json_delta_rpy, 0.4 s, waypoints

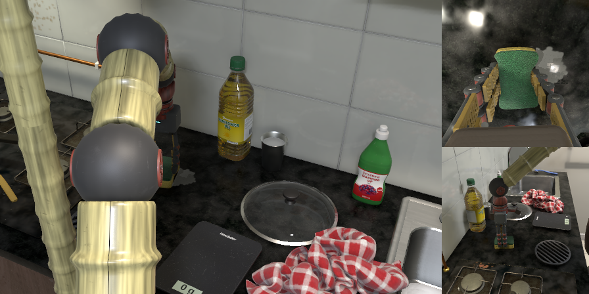R 200 708 36, 0 0 -100, 88 -47 0, 47. Camera 52 -379 856, 22 79 -57, 97 -26 2

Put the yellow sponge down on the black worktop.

{"arm": {"position": {"x": 70.1, "y": -40.0, "z": -2.4}, "rotation": {"roll": -0.1, "pitch": 0.2, "yaw": -0.1}, "grip": 0.34}}
